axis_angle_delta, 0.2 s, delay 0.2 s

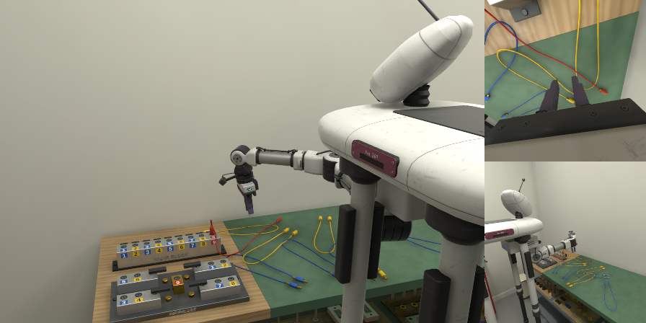R 846 186 131, 1 -13 -99, 100 -1 1, 26. Base. Camera -588 589 774, 93 -24 -29, -26 -97 -2

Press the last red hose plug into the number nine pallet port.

position: 1.8 -3.0 -0.9; rotation: -0.69 -0.06 0.72 17.3
base: 0.0 0.0 0.0
